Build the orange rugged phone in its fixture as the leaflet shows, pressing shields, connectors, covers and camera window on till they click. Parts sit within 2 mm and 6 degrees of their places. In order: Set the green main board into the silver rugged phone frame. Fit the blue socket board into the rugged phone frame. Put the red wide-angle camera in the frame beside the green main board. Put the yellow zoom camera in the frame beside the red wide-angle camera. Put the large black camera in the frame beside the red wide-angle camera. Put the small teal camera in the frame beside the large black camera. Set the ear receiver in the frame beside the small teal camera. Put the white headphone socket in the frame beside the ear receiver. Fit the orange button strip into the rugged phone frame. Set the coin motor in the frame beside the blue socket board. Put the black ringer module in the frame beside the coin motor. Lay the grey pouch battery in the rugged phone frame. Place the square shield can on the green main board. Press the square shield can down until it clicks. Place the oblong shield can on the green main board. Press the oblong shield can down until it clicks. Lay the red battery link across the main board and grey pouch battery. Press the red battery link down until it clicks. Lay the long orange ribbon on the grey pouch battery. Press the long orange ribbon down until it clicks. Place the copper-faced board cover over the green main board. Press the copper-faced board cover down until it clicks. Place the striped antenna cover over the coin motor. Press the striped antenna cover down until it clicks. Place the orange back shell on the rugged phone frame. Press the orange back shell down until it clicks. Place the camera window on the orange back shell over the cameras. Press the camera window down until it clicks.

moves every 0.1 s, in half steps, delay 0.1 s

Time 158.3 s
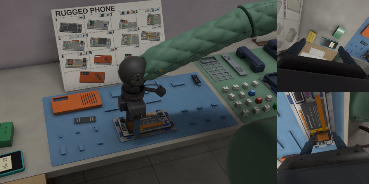C540 R505686426501600499531499405057e621587446 L379635399500600500589500546110e369603275

hold
hold
hold
R503492500
R503488500
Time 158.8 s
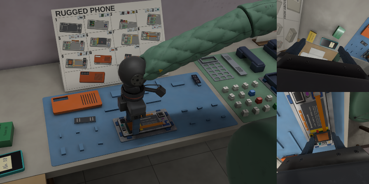C540 R505686426501600499531499405057e621586446 L379635399500600500589500546110e369603275

R502490499501500502500
R502494499
hold
R503496500501500502473
hold
